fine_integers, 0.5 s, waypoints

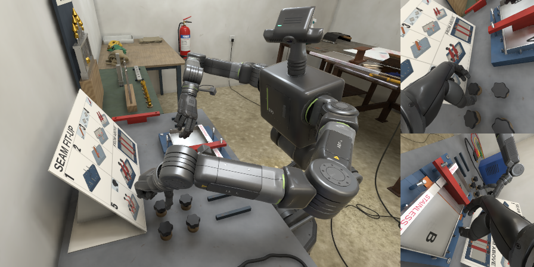R 509 -41 896, 44 -1 -90, 3 100 1, 40, tips 15 20 124, 24 74 126, 6 75 126, -10 41 64, -22 40 58. L 644 226 859, 0 -1 -100, -49 87 -1, 50, tips 15 -14 125, 23 -79 126, 6 -79 126, -10 -40 66, -22 -39 60. Base. Camera 677 658 1353, -28 -79 -55, -95 32 2
50870,-4088,89563,497,26805,37,4003,1510,1951,12420,2369,7416,12560,614,7494,12575,-966,4116,6391,-2170,3983,5754,64370,22618,85898,7949,-30376,210,4993,1521,-1406,12465,2336,-7903,12581,602,-7895,12551,-1025,-4033,6593,-2163,-3890,5983,0,0,0

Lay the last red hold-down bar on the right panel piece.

59591,-21350,88781,350,27035,-43,4005,1529,1924,12423,2343,7399,12561,611,7501,12571,-963,3993,6556,-2132,3950,5851,64362,22632,85981,7957,-30377,224,4970,1531,-1467,12466,2332,-7902,12581,616,-7850,12570,-1031,-4030,6543,-2133,-3893,6000,3,5,1
